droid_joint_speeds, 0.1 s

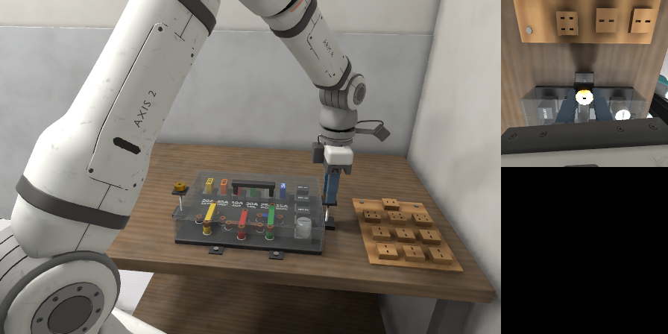R joints 17 30 100 0 50 46, 575 -160 80, 0 0 -100, -89 -45 0, 25. Torso joints 469. Base. Camera -94 -317 458, 80 42 -43, 47 -88 1

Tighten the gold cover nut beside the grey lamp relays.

[0.00, 0.00, 0.00, 0.00, -0.01, 2.02, 0.87, 0.000, 0.000, 0.000, 0.00]
